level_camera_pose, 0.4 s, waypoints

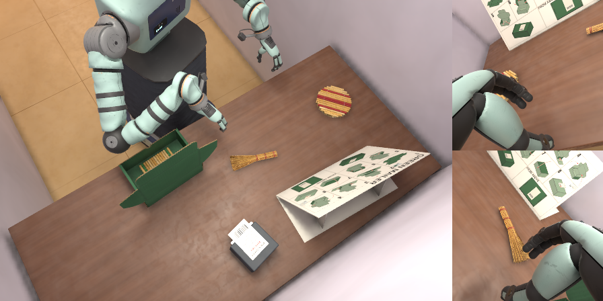R 0 1124 560, 9 99 11, 76 1 -65, 50, tips 13 8 104, 17 70 105, 4 71 105. L 189 1123 802, -9 99 -11, -82 -1 57, 49, tips 13 -9 104, 17 -70 105, 4 -70 105. Base. Camera 2051, 3 93 37, 100 -3 0
R500781390509599511576501435050t500500500i500500500m500500500 L547781451491599489418499557049t500500500i500500500m500500500 B500500500

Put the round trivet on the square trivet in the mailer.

R500781391509599511575500434050i500499500 L547781451492599489418500557049t500499500i500501500 B561586578
